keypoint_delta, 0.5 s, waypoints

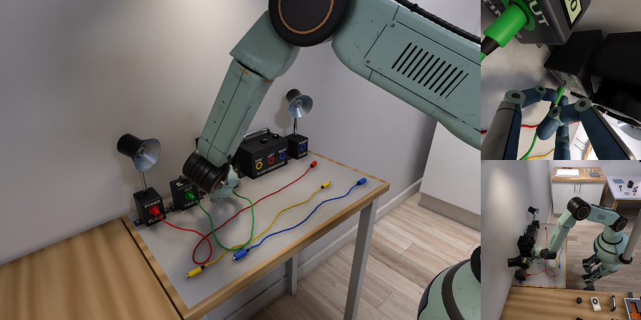R -69 442 712, 7 63 77, 54 -68 50, 12, tips 0 -15 138, -18 -11 95, -4 6 145. Base. Camera 494, -3 46 89, 100 6 0

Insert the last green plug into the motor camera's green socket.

R494500508507492505494508493t500510494i500500500m505487494 B500500500
